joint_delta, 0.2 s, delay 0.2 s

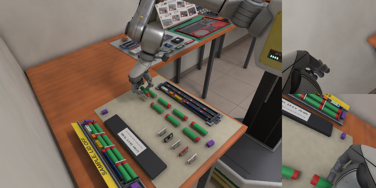R joints 99 80 -105 101 -95 59 -122, 597 -342 41, -22 5 -97, 94 -26 -23, 2, tips 18 39 122, 19 67 124, 7 48 68, -11 46 61. L joints 78 72 -36 114 79 -98 56, 624 298 307, 0 0 -100, -100 0 0, 104, tips 9 10 133, 25 -112 135, 6 -113 135, -11 -113 131. Torso joints 602. Base. Camera 930 140 530, -41 -64 -65, -79 61 -10

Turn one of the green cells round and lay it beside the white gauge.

R557466470521520673934498t501509496i501491496m500500500r499501499 L501500500499500500500500 B500500500
